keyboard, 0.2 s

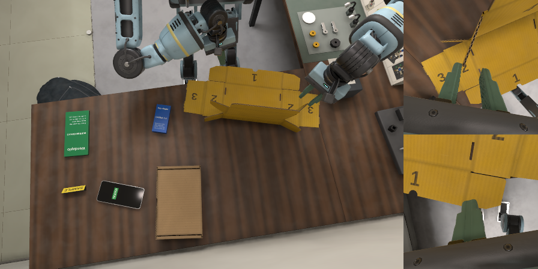R 86 926 543, 20 95 -22, -95 14 -27, 0. L 345 806 341, -22 97 -9, -74 -11 67, 27. Base. Camera 1008, 1 96 26, 100 -1 0

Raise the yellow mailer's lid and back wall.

L> a1 r4 w22 k1 q9 j2 x11
